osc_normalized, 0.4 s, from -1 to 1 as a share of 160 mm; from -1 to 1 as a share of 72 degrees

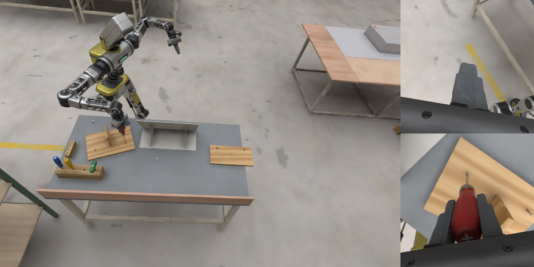R 357 -427 188, 0 -1 -100, -2 -100 1, 27. L 366 398 310, 54 -20 -82, -34 -94 0, 0. Base. Camera 1105 -1133 1437, -17 58 -79, 91 39 10

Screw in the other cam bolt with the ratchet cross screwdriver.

[-0.006, -0.007, -0.001, -0.001, -0.003, -0.650, 1.00, 0.000, 0.000, 0.000, 0.000, 0.000, 0.000, 1.00, 0.000, 0.000, 0.000]
